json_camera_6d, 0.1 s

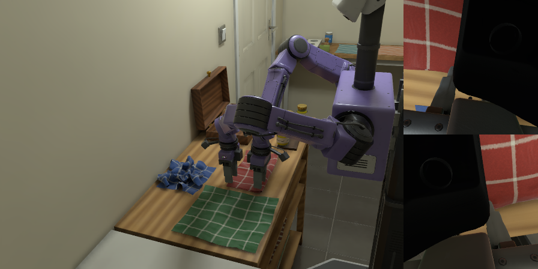R 210 170 1422, 3 89 46, 41 -43 80, 39. L 110 155 1466, 10 90 43, -41 43 -80, 39. Base. Camera 1642, -7 -89 -45
{"right": {"position": [0.210, 0.170, 1.422], "rotation": [-0.910, -0.166, 0.379, 0.413, -0.433, 0.801], "gripper": 0.039}, "left": {"position": [0.110, 0.155, 1.466], "rotation": [0.906, 0.097, -0.411, -0.410, 0.433, -0.802], "gripper": 0.039}, "base": [0.000, 0.000, 0.000]}

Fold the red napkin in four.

{"right": {"position": [0.208, 0.181, 1.426], "rotation": [-0.912, -0.160, 0.377, 0.408, -0.434, 0.803], "gripper": 0.038}, "left": {"position": [0.110, 0.167, 1.470], "rotation": [0.907, 0.104, -0.408, -0.410, 0.434, -0.802], "gripper": 0.037}, "base": [0.000, 0.000, 0.000]}
